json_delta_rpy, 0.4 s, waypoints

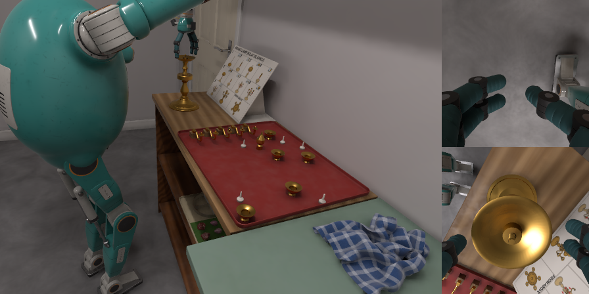R 479 23 1071, 2 2 -100, 97 25 3, 104, tips 0 -61 145, 12 60 147, -12 60 147. L 129 329 427, 1 0 -100, 0 -100 0, 20, tips 0 19 146, 12 -18 147, -12 -18 147. Base. Camera -337 -1010 1314, 64 60 -48, 71 -70 8

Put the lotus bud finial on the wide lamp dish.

{"right": {"position": {"x": -5.1, "y": -36.1, "z": 23.4}, "rotation": {"roll": -0.1, "pitch": 0.0, "yaw": 0.0}, "grip": 0.77, "thumb": {"thumb_x": 0.0, "thumb_y": 6.0, "thumb_z": 1.0}, "index": {"index_x": 0.0, "index_y": -3.3, "index_z": 0.4}, "middle": {"middle_x": 0.0, "middle_y": -3.0, "middle_z": 0.0}}, "left": {"position": {"x": -0.4, "y": 0.1, "z": -0.5}, "rotation": {"roll": -0.4, "pitch": 0.5, "yaw": -0.1}, "thumb": {"thumb_x": 0.0, "thumb_y": 0.0, "thumb_z": -0.4}, "index": {"index_x": 0.0, "index_y": -0.2, "index_z": 0.0}, "middle": {"middle_x": 0.0, "middle_y": -0.2, "middle_z": 0.0}}, "base": {"forward": -0.3, "left": 0.2, "turn_left": 0.0}}
